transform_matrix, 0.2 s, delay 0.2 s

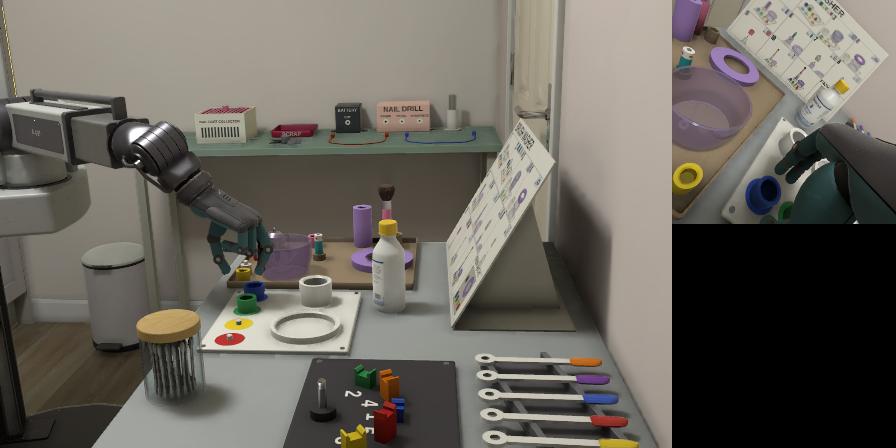R 494 -533 65, 2 -2 -100, 97 -26 2, 42, tips 15 19 122, 24 76 123, 6 76 123, -8 31 77, -18 32 69. Base. Camera 495 -1719 466, 13 95 -28, 99 -14 -4
matrix: 0.258 0.966 0.019 0.494 0.966 -0.258 -0.021 -0.533 -0.015 0.024 -1.000 0.065; gripper: 0.042; thumb: 0.015 0.019 0.122; index: 0.024 0.076 0.123; middle: 0.006 0.076 0.123; ring: -0.008 0.031 0.077; little: -0.018 0.032 0.069
base: 0.000 0.000 0.000

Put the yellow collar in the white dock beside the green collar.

matrix: 0.521 0.853 0.011 0.494 0.853 -0.521 -0.008 -0.494 -0.001 0.013 -1.000 0.065; index: 0.024 0.076 0.122; middle: 0.006 0.075 0.123; ring: -0.009 0.031 0.078; little: -0.018 0.033 0.071
